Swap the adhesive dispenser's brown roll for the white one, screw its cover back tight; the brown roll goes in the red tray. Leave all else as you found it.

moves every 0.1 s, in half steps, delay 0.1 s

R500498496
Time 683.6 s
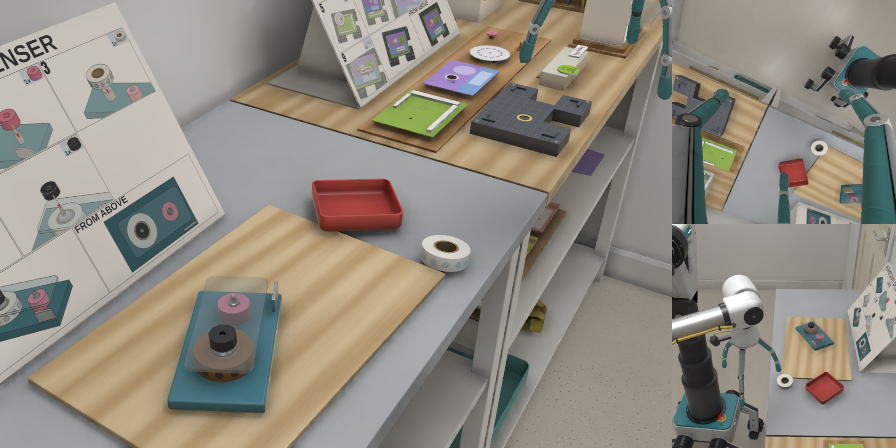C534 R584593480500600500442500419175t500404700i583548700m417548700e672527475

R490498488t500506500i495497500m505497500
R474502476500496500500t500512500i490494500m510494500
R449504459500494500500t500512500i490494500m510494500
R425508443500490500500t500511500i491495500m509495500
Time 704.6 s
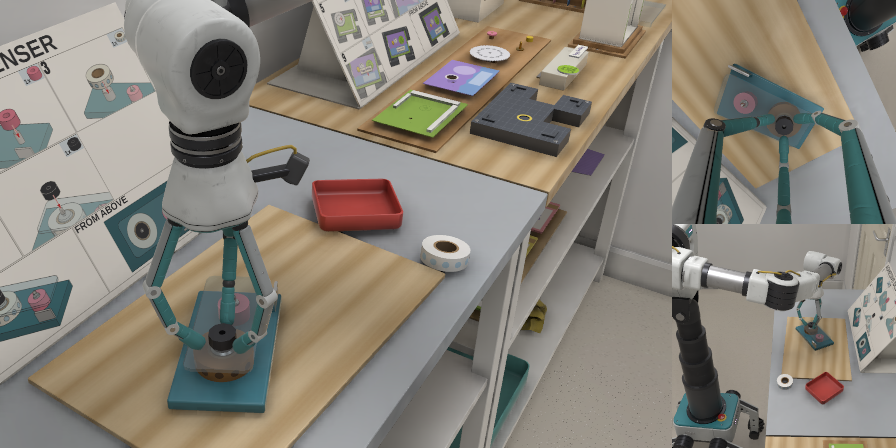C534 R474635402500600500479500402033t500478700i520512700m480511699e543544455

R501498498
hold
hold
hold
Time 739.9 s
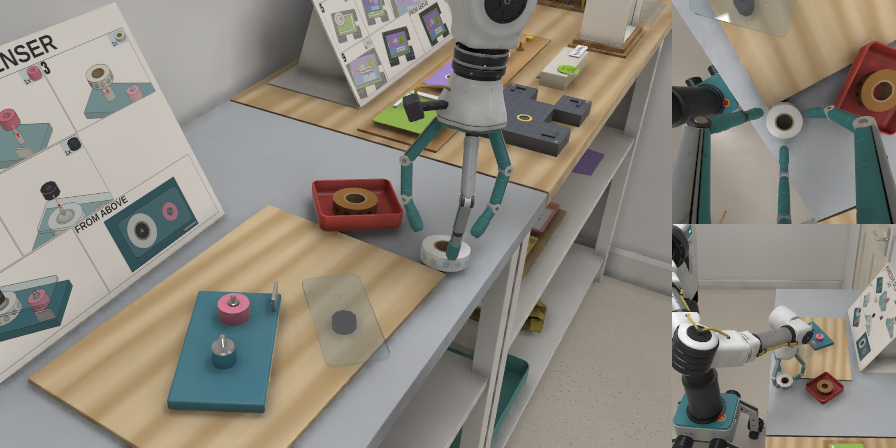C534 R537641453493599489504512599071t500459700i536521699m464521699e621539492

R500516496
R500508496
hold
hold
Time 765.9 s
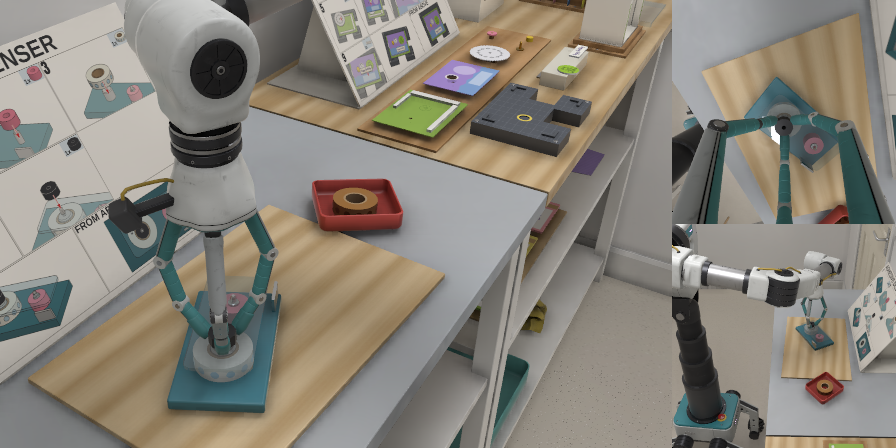C534 R474635402500600500497500600022t500483699i515508699m486510699e543541455

R502498496501652498500
R502498496501654498500
R500498496500654500500t500510497i485493495m512490495
R500498496502654501500t500512496i483492494m513489494
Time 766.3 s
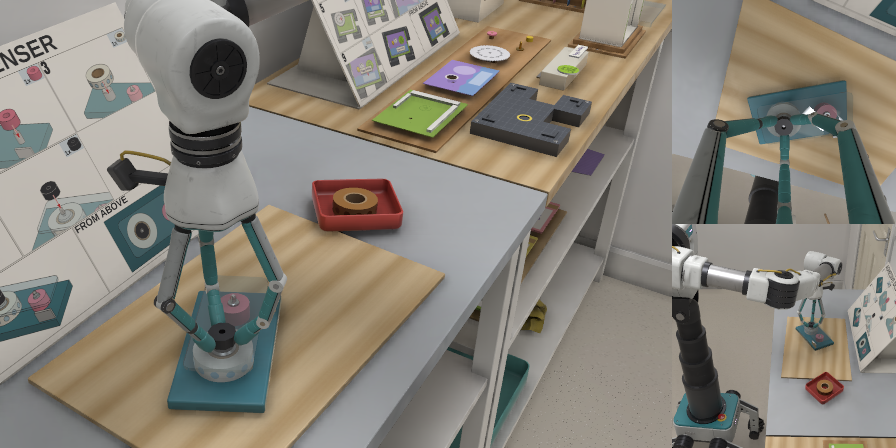C534 R474635402500600500575500566022t500483699i516508699m486510699e543543455

R501498498500654500500i482492494m514488494e498502499
R499498497500654500500t500510497i485493495m511490495
R499498497500654500500t500508497i488495496m509491496
R499498497500654500500
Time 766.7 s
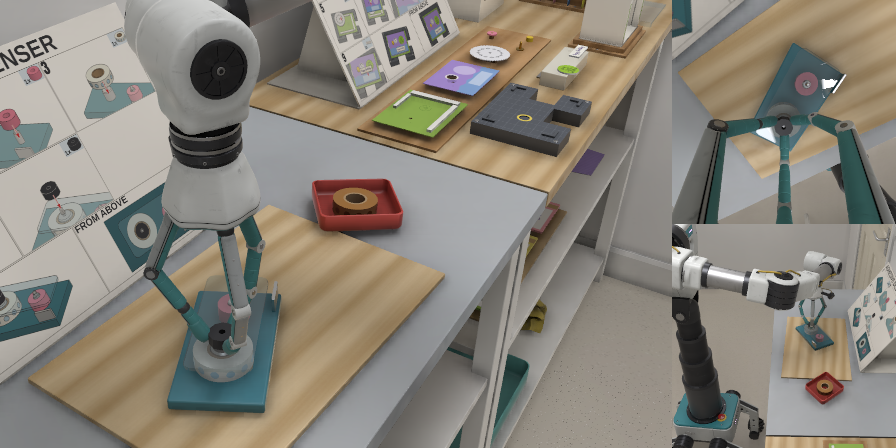C534 R474635402500600500599500483021t500483699i515508699m486509699e543543455

R499498497500654500500t500508498i488494496
R501498498500654500500t500509497i486493495m511490495
R501498498501652498500t500511497i485492495m513489495
R501498498501652498500t500512496i483491494m514488494
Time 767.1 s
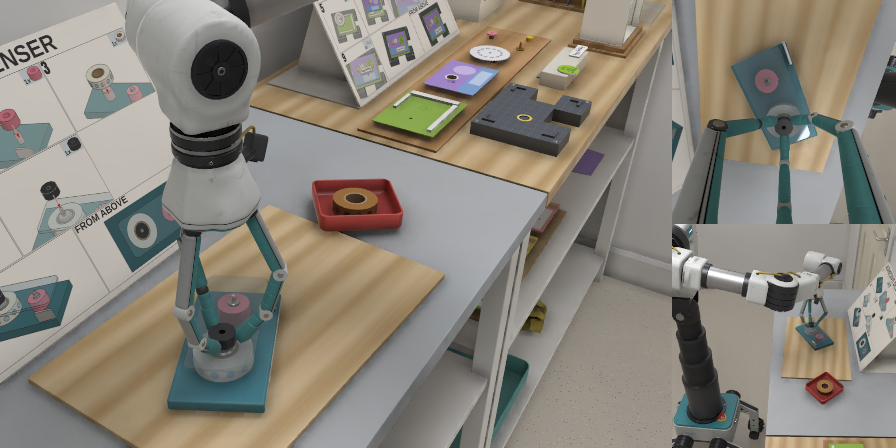C534 R474635402500600500550500413022t500483699i515508699m486509699e544545455

R499498497500654500500t500508498i489494496m509491496
R501498498500654500500
R501498498500646500500
R501498498500604500500
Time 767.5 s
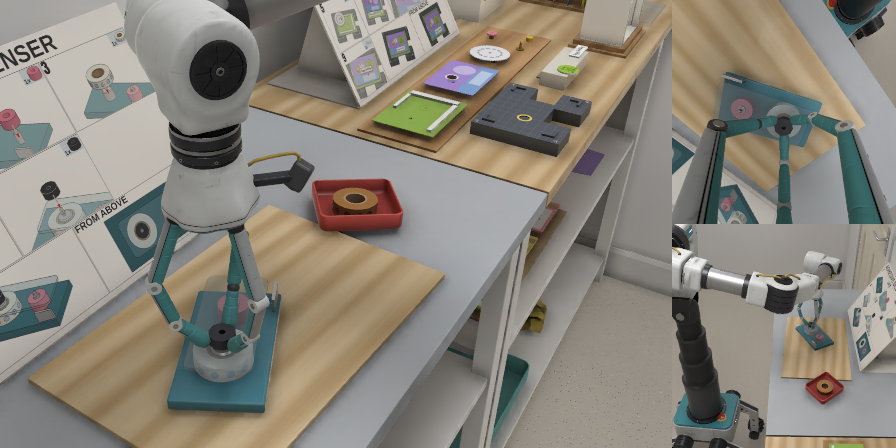C534 R474635401500600500465500407022t500482699i515508699m485509699e544547455

R501498498500558500500
hold
hold
hold
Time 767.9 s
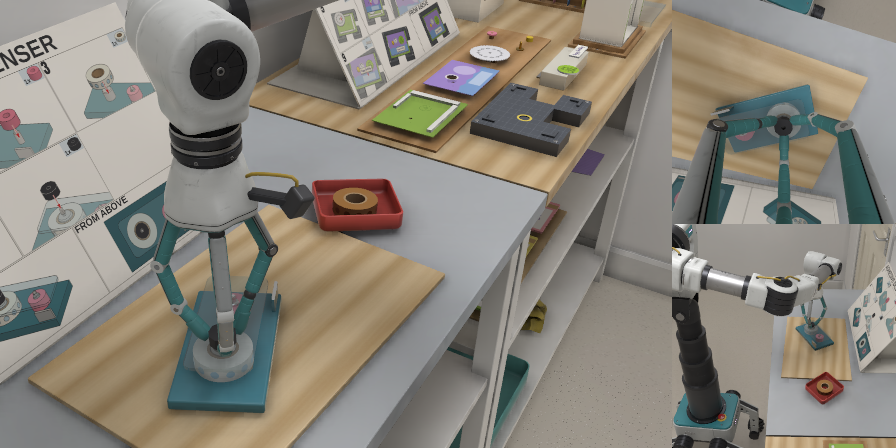C534 R474635401500600500427499432022t500482699i515508699m485509699e544548455

hold
R501498498503494499500t500504499i494497498m505496498
R501498498503486499500t500499500i500500501m501500500
R501498498500464500500i501500500m499500500
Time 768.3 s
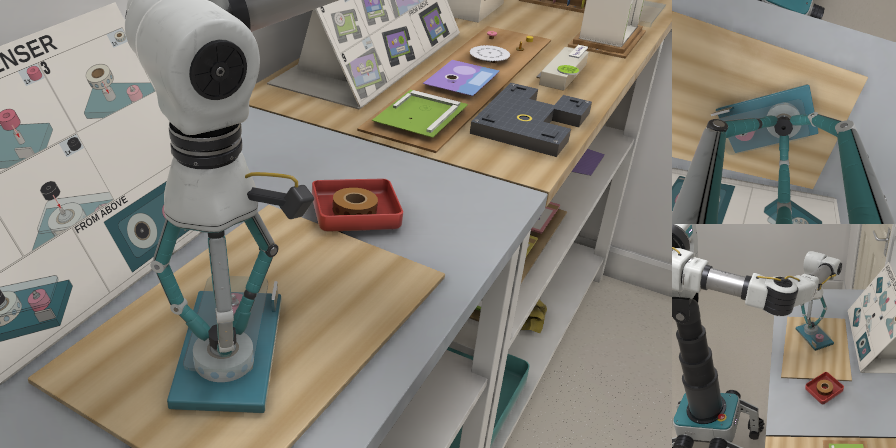C534 R474635401500600500427500431023t500482699i515509699m485509699e544548455

R501498498500438500500t500498500i501500500m499501500
R501498498500404500500t500498500i502500499m498501500
R501498498500376500500t500498500
R499498497500360500500i502501500
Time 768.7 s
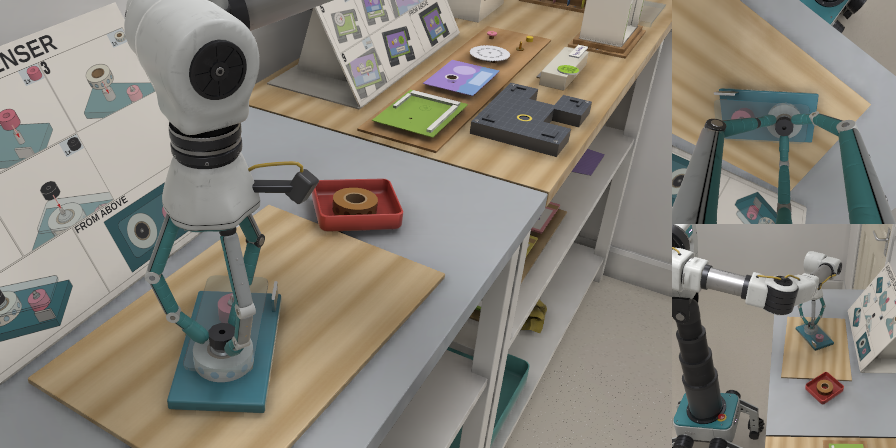C534 R474635402500600500459500409028t500479699i517509699m483510699e544547455

R500498496500352500500t500499500i502502500m498501500
R502498496500350500500t500499500
R502498496500350500500i501501500
R501498498500350500500t500499500
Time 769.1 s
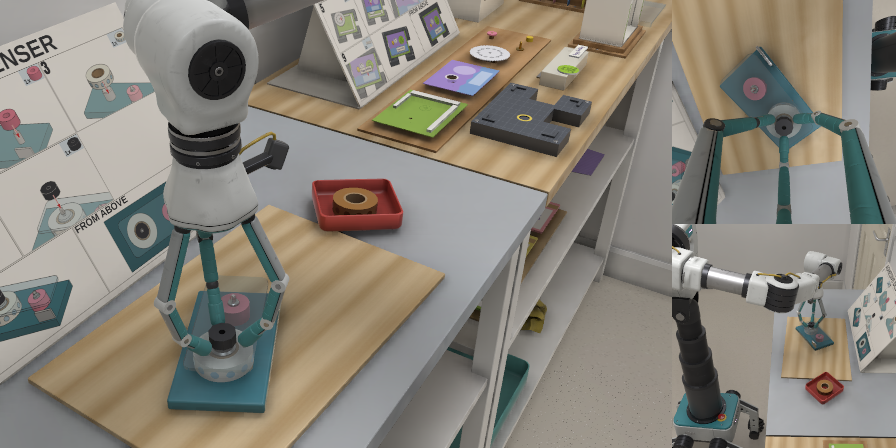C534 R474635402500600500541500409032t500478699i520511699m481511699e544546455

R499498497500348500500
R499498497500348500500
R500498496500348500500
R502498496500350500500
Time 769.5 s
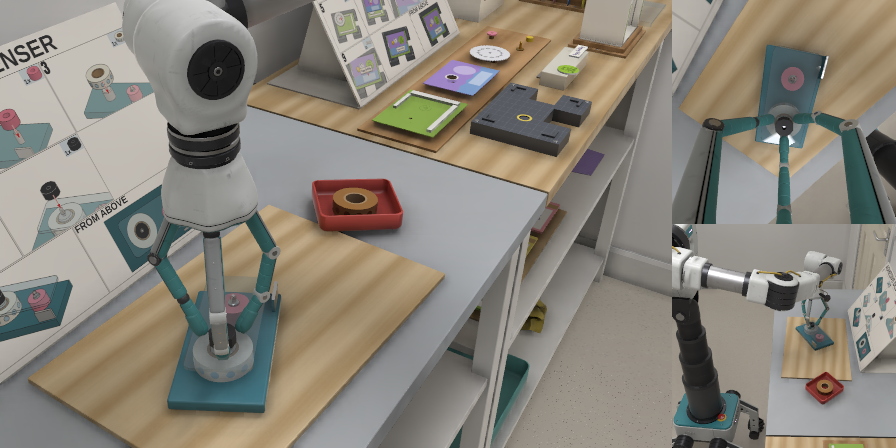C534 R474635402500600500596500473032t500477699i520511699m481511699e543544455

R502498496500350500500
R501498498499348502500
R501498498499348502500
R501498498500348500500
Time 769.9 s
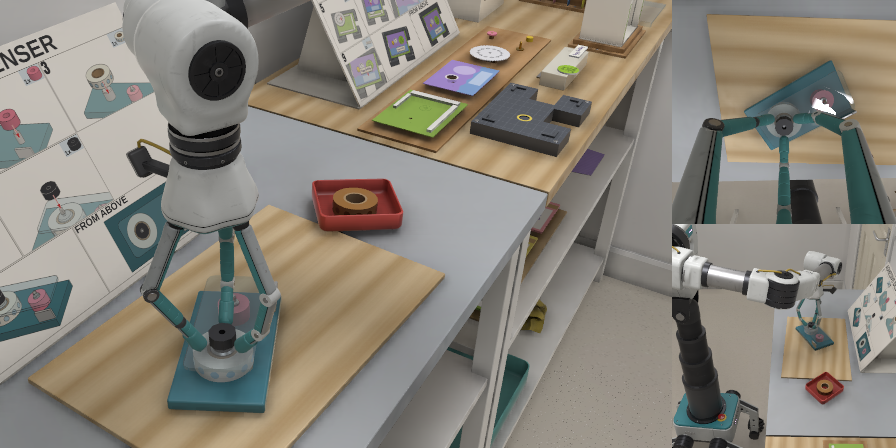C534 R474635402500600500583500556033t500477699i520511699m481511699e543543455

R501498498500350500500
R499498497500350500500
R499498497500350500500
R501498498500348500500
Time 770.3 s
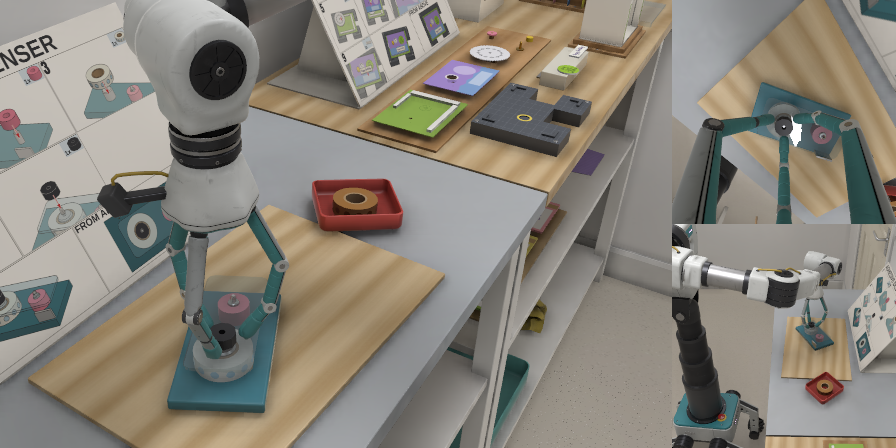C534 R474635402500600500511500599033t500477699i520511699m481511699e543542455

R502498496500348500500
R502498496500348500500
R501498498500350500500
R501498498500350500500
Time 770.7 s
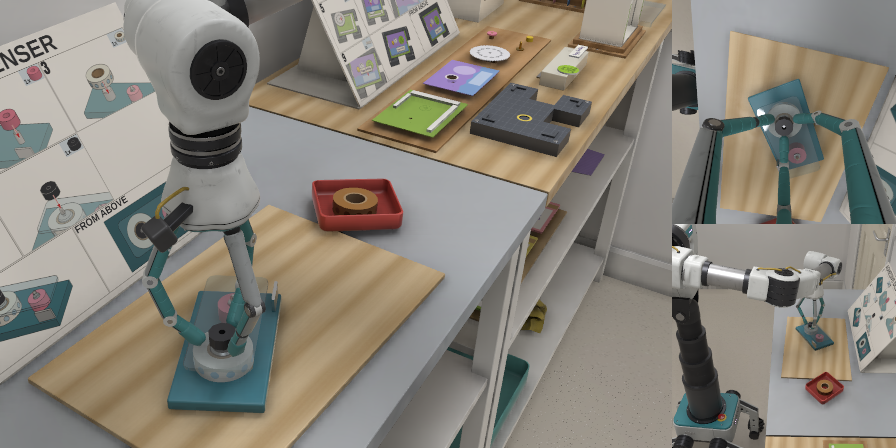C534 R474635402500600500431500572033t500477699i520511699m481511699e543541455

R501500498500350500500
R502500496500348500500
R500498496500356500500
R500498496500396500500
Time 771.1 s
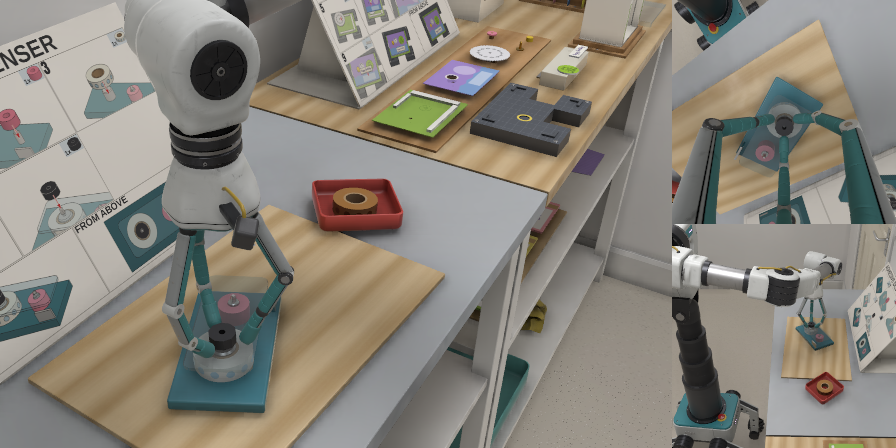C534 R474635402500600500400500494033t500477699i520511699m481511699e543541455

hold
R501498498
hold
hold
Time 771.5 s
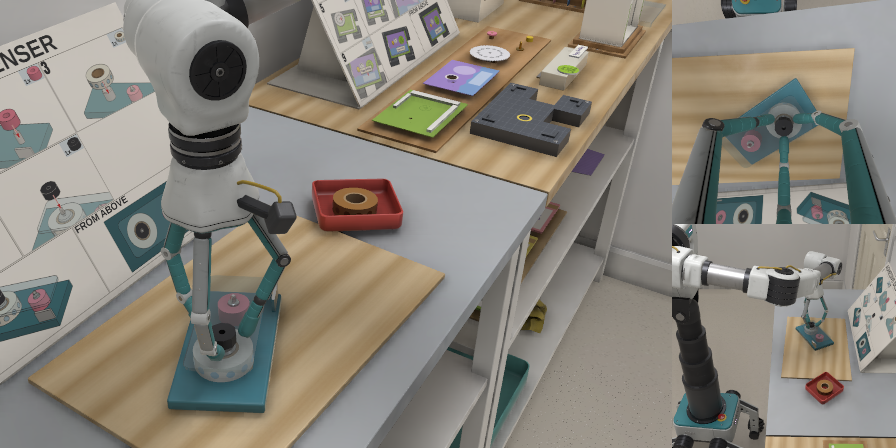C534 R474635402500600500408500460033t500477699i520511699m481511699e542540455

hold
R499498497500506500500t500503500i496498500m504498500
R499498497500512500500
R501498498500528500500t500503500m504498500
R502498496500546500500t500500501m501499500
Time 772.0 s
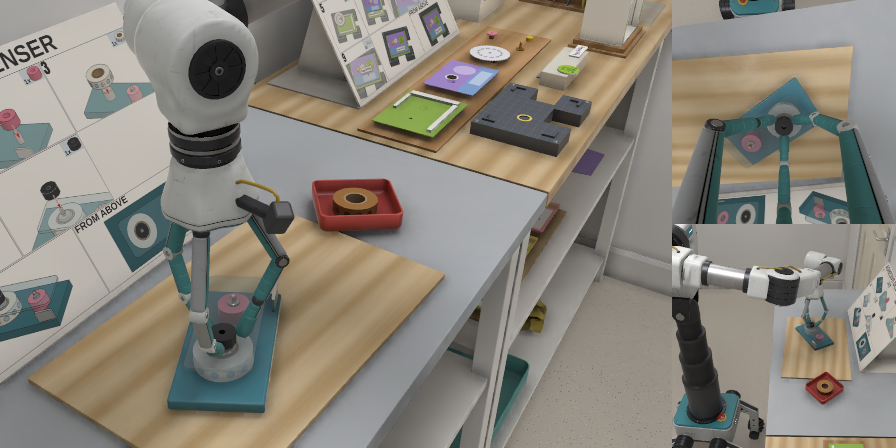C534 R474635402500600500407500464026t500480699i517509699m484510699e542540455

R502498496502580501500t500505499i493496498m507496498e498496499
R502498496502614501500t500510497i486493495m513492495
R501498498500638500500t500512496i483491494m516490494
R501498498500650500500i483493494m515489493
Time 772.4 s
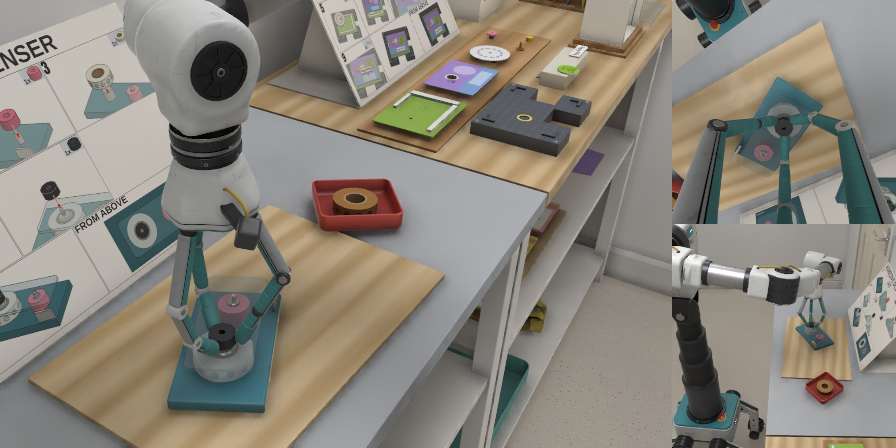C534 R474635401500600500401500511022t500483699i516507699m486510699e542540455

R501498498500652500500
R501498498500654500500m515489494
R501498498500654500500i483494494
R501498498500654500500
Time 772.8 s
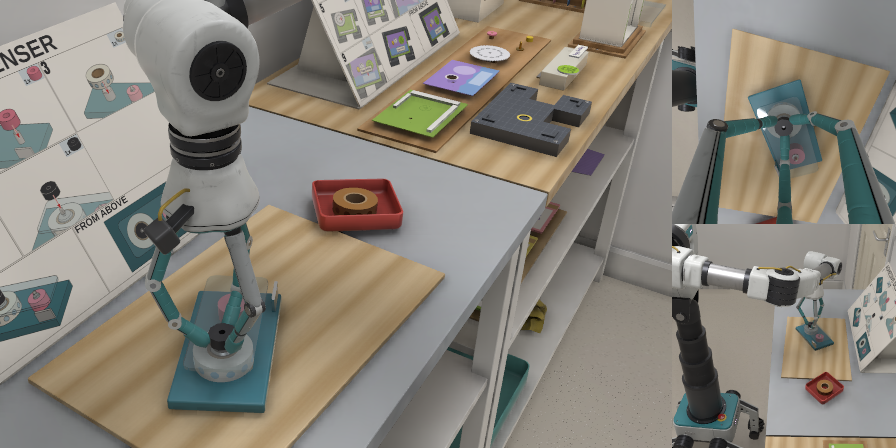C534 R474635402500600500445500584021t500483698i515507699m486510699e542541455

R501498498500652500500
R502498496500652500500
R502498496500654500500
R502498496500654500500
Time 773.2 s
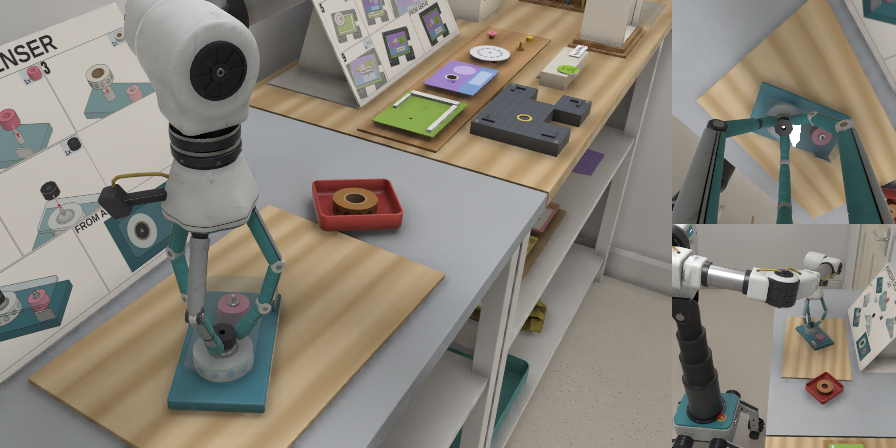C534 R474635402500600500529500596021t500483698i515507699m486510699e543542455

R502498496500654500500
R502498496500652500500i482495494m514489494e497504496
R502498496500654500500
R500498496500654500500
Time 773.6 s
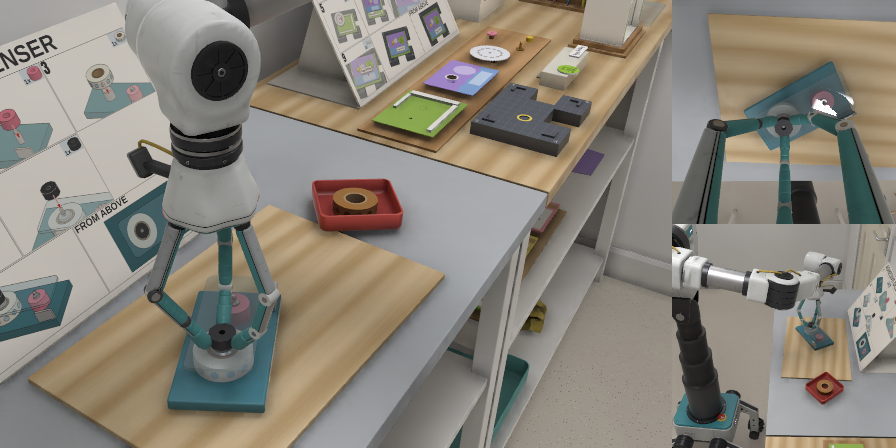C534 R474635402500600500593500538021t500483698i515507699m486509699e543543455

R500498496500654500500
R500498496500652500500
R500498496500652500500
R499498497500654500500
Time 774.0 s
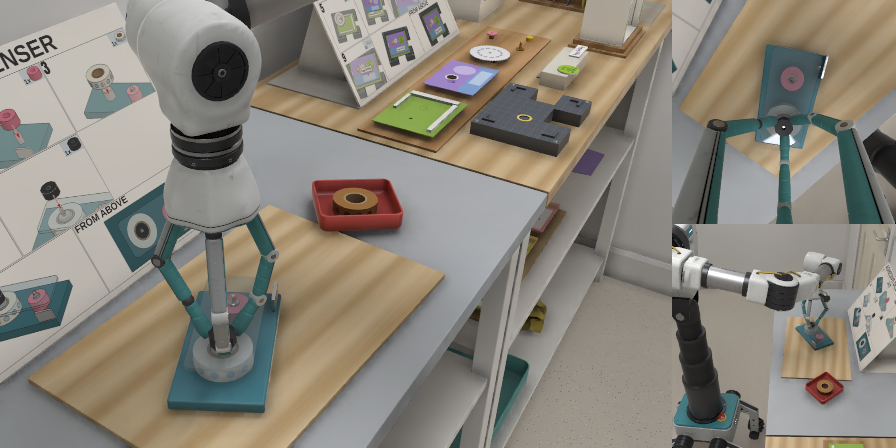C534 R474635402500600500588500452021t500483698i515507699m486509699e543544455

R499498497500654500500
R499498497500654500500
R499498497500654500500
R499498497500654500500i482496494e499508497
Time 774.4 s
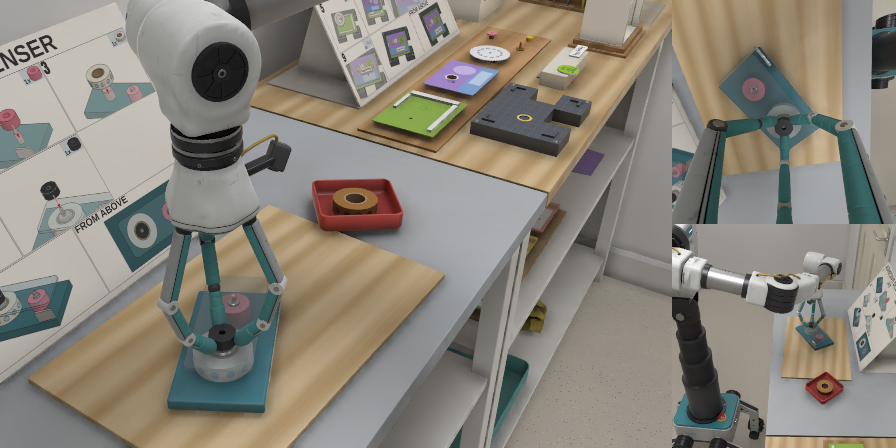C534 R474635402500600500519500402021t500483698i515507699m486509699e544546455

R499498497500654500500
R499498497500644500500
R499498497500604500500
hold
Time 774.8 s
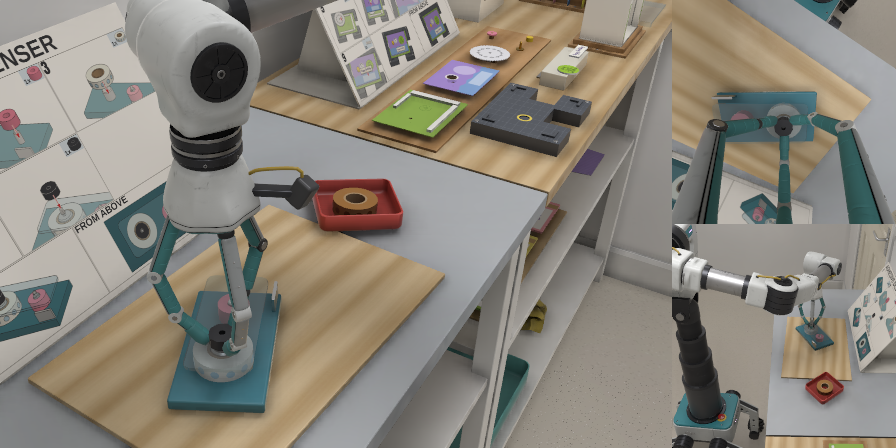C534 R474635401500600500438500421021t500483698i515507698m485509699e544547455

R500498500500522500500
hold
hold
hold
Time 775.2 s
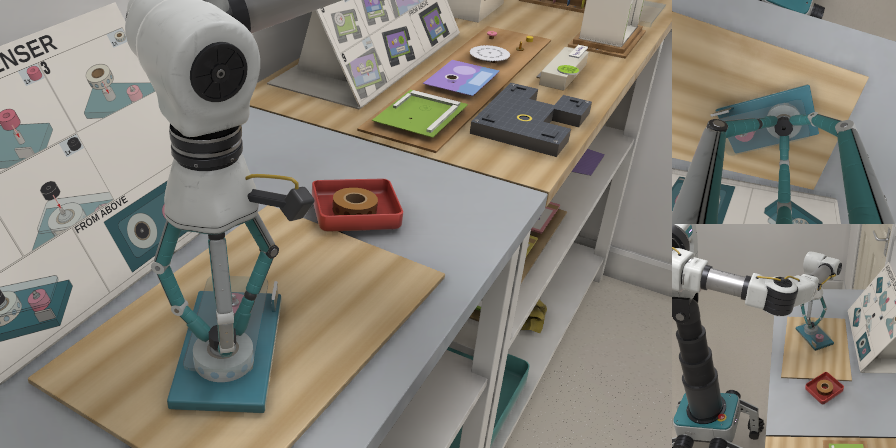C534 R474635401500600500426500432021t500483698i515508699m485509699e544548455

R499498497500494500500t500505498i491498497m508495497
R499498497500486500500t500501500i500500501m500500501
R499496497500464500500t500499500i501500500m499500500
R501496498500438500500t500499500i501501500m499501500
R501498498502404501500t500498499i501501499m499501499
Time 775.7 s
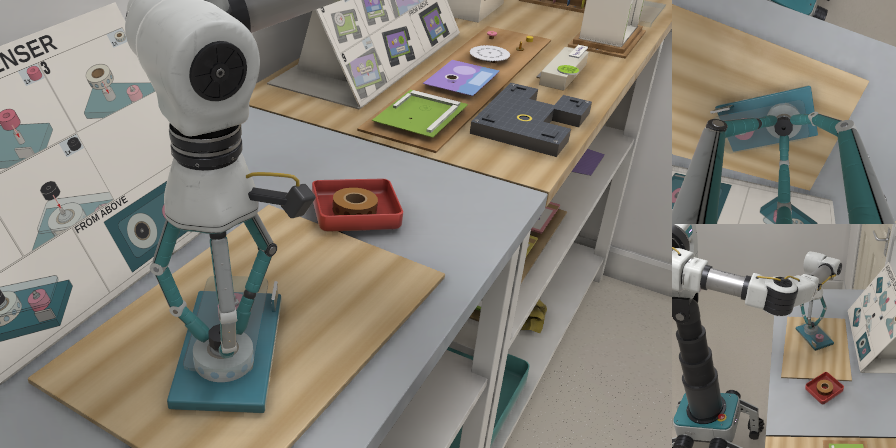C534 R474635401500600500432500427024t500481699i516508699m484510699e544548455

R501498498502376501500t500499500i501501500m499501500
R501498498500360500500t500499500m499501500
R501498498500352500500
R501498498500350500500t500501500
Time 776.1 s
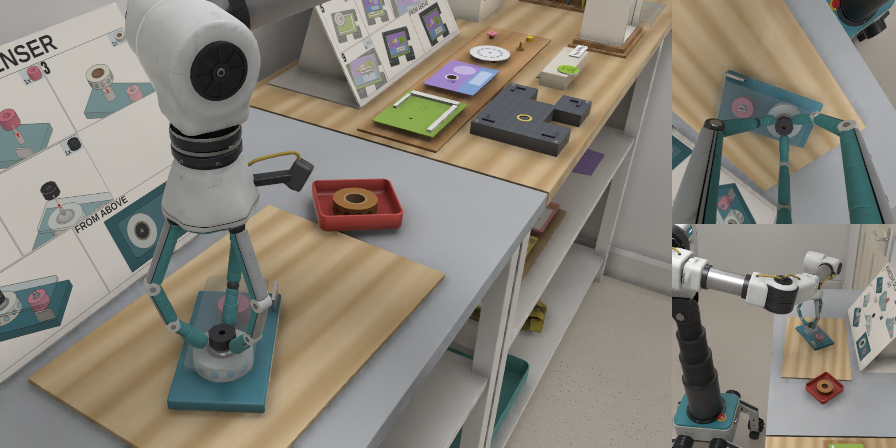C534 R474635402500600500488500401028t500479698i518510699m483511699e544546455

R502498496500348500500t500500501i501500500m499501500
R502498496500348500500t500499500i502501500
R500498496500350500500t500498500m498500500
R499498497500350500500t500498500i501501500
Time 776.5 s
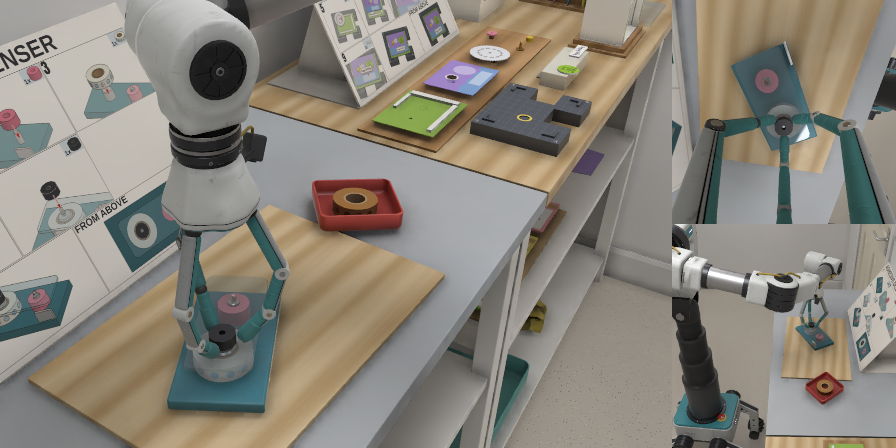C534 R474635402500600500568500427030t500479699i518510699m482511699e544545455

R499498497500350500500
R501498498500348500500
R502498496499348502500
R502498496499348502500
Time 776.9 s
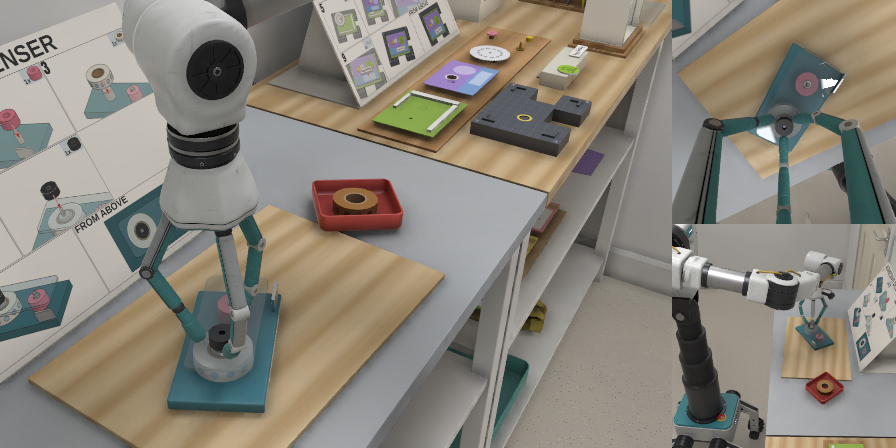C534 R474635402501600500600499505032t500477699i519511699m480511699e543544455

R501498498499348502500
R501498498500350500500
R501498498502350501500
R500498496500350500500
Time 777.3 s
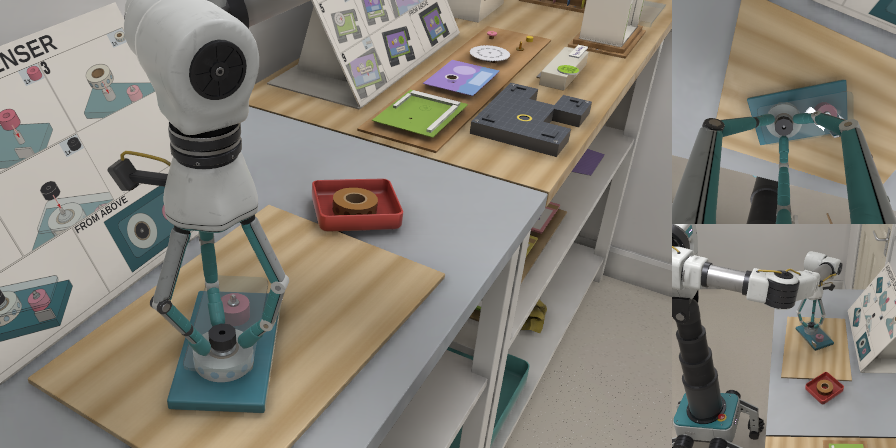C534 R474635402500600500560500580032t500477699i519511699m480511699e543543455

R500498496500348500500
R501498498500348500500
R501498498500348500500
R501498498500350500500
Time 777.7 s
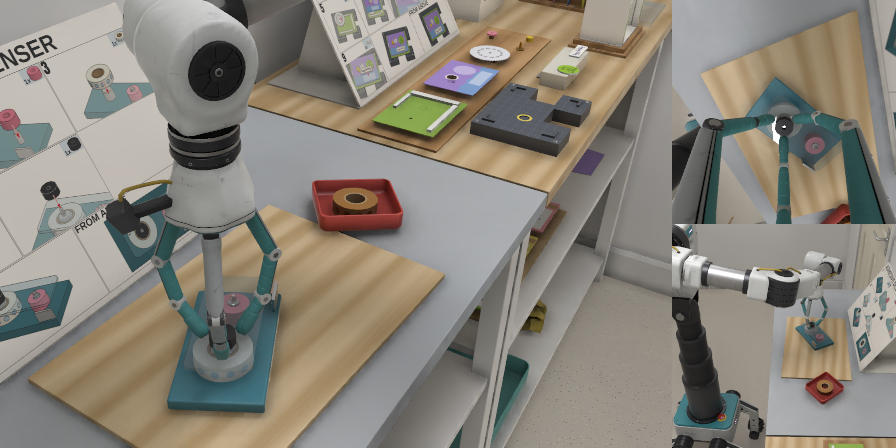C534 R474635402500600500478500598032t500477699i519511699m480511699e543542455

R501498498500350500500
R501500498500350500500
R501500498500348500500
R501498498500348500500
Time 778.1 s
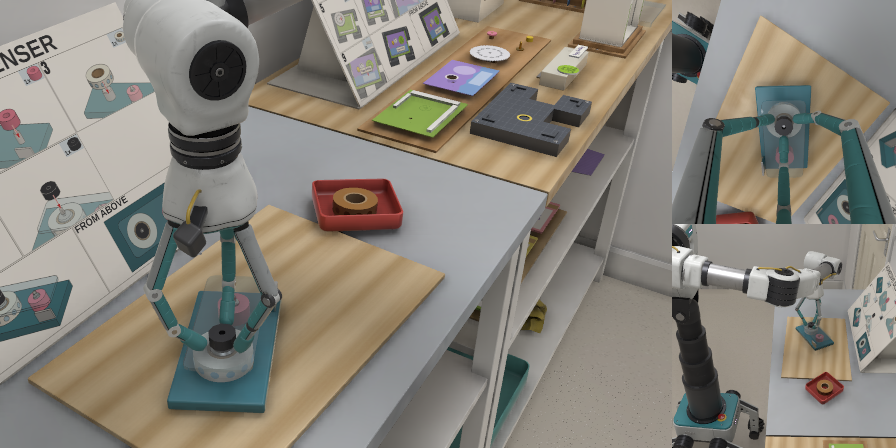C534 R474635402500600500411500546032t500477699i519511699m480511699e542541455

R500498496500356500500
R500498496500398500500
R500498496500444500500
hold
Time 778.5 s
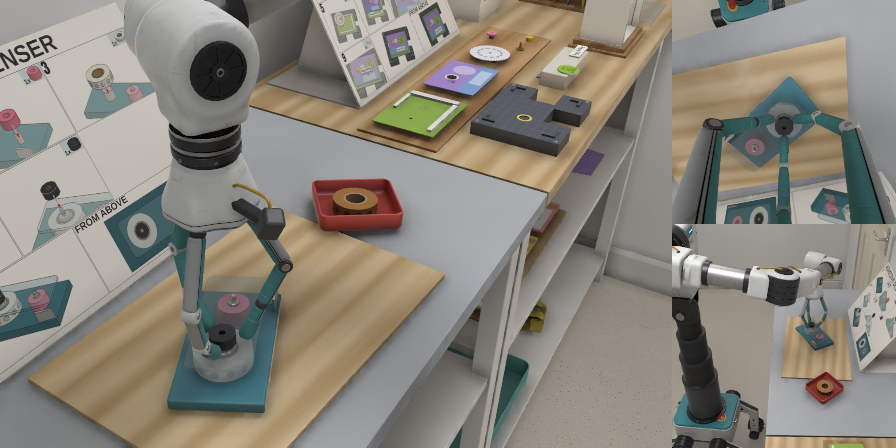C534 R474635402500600500405500468032t500477699i519511699m480511699e542540455

R501498498
hold
hold
R501498498500506500500t500504500i496498500m504498500
R501498498500514500500
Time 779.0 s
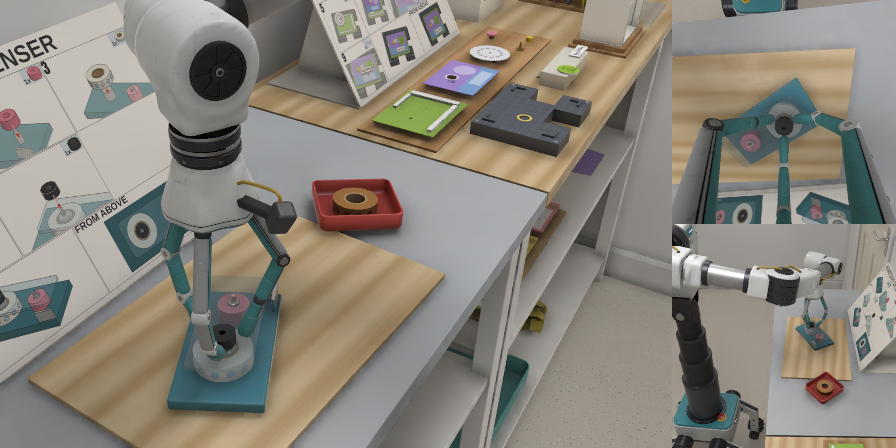C534 R474635402500600500408500460032t500477699i519511699m480511699e542540455

R502498496500528500500
R502498496500546500500i498499500m502499500
R502498496500580500500t500506498i491495497m508495497e498496499
R499498497500614500500t500511496i485492494m515491494
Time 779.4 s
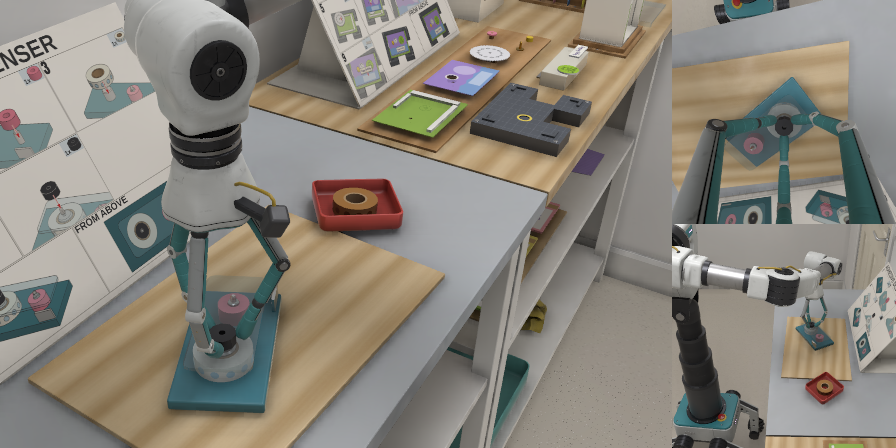C534 R474635402500600500404500473025t500481699i516509699m483510699e542541455

R499498497500638500500t500512496i484492494m515490494
R499498497500650500500i484493494
R501498498500652500500
R501498498501654498500
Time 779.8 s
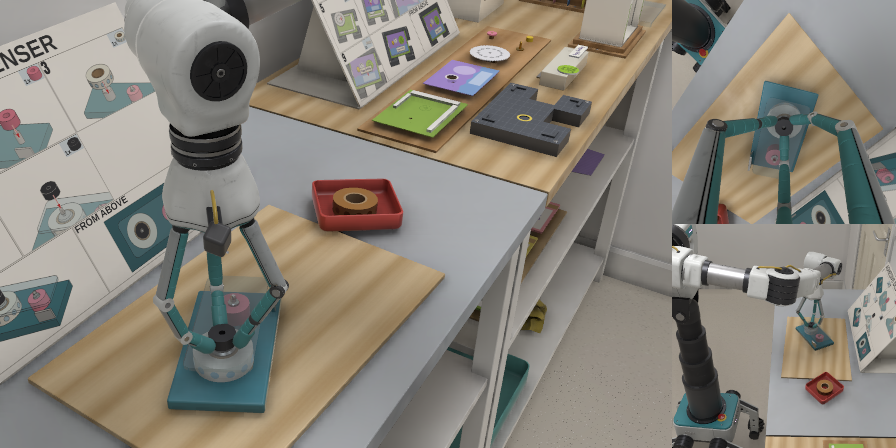C534 R474635402500600500409500542022t500482698i515507698m485509698e542540455

R501498498501654498500
R501498498500654500500
R501498498502654501500
R501498498502654501500
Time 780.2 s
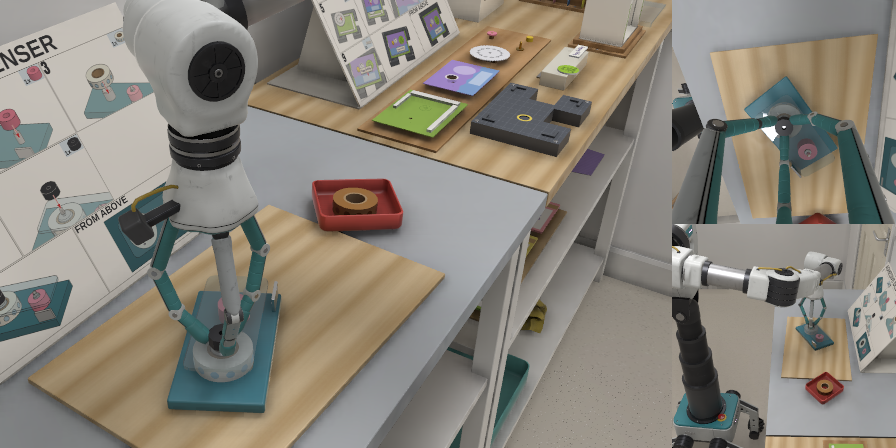C534 R474635402500600500475500597022t500482698i515507698m485509698e543541455

R501498498501654498500
R501498498500654500500i484495495m513489495
R501498498500652500500
R501498498500652500500
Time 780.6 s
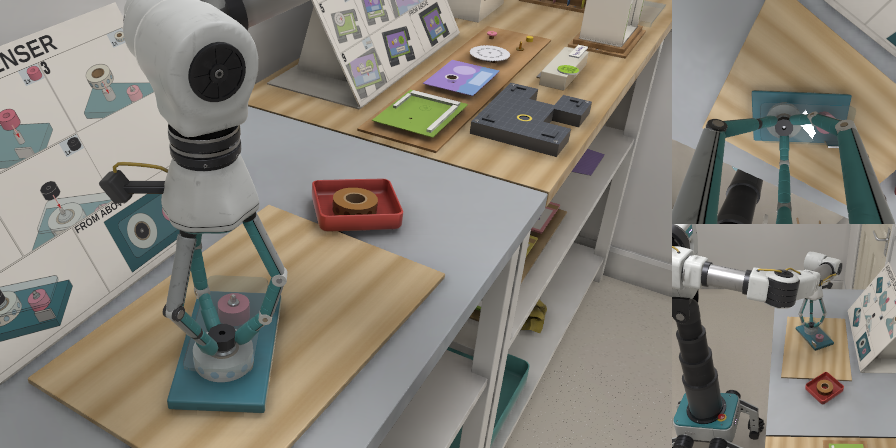C534 R474635402500600500559500580022t500482698i515507698m485509698e543542455

R502498496500654500500
R502498496500654500500
R502498496501654498500i485493495m515491495
R502498496501654498500
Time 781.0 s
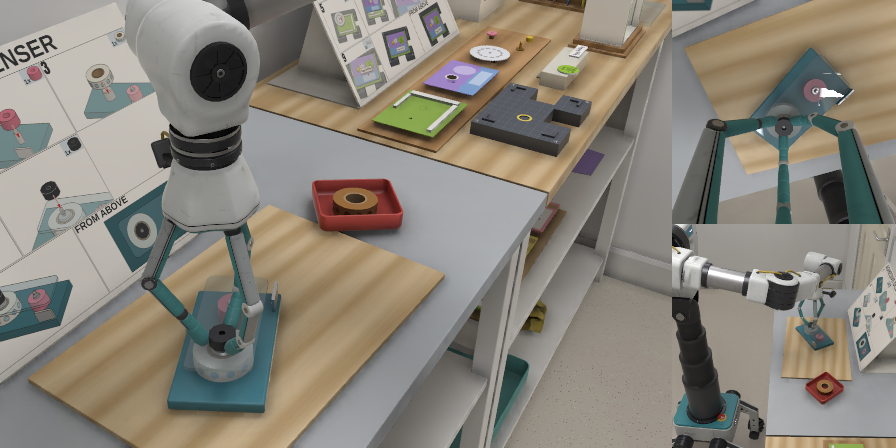C534 R474635402500600500600500505022t500482698i514508699m484508699e543544455

R502498496501654498500e499502497
R502498496502652501500
R501498498502652501500
R499498497500654500500
